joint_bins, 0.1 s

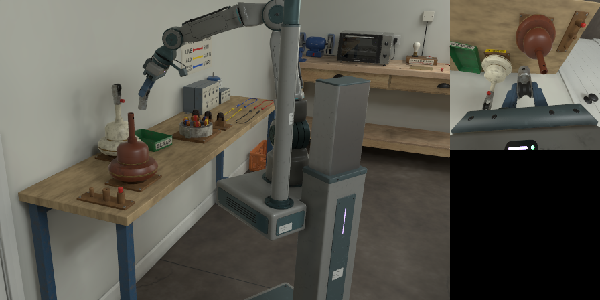R joints 12 7 57 106 -8 39 4, 454 341 322, 38 36 -85, -69 72 -1, 29. Torso joints 471. Base. Camera -1016 1000 667, 78 -53 -33, -56 -83 2

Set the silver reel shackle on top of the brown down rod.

116 127 126 124 114 133 153 0 128 128 128 128
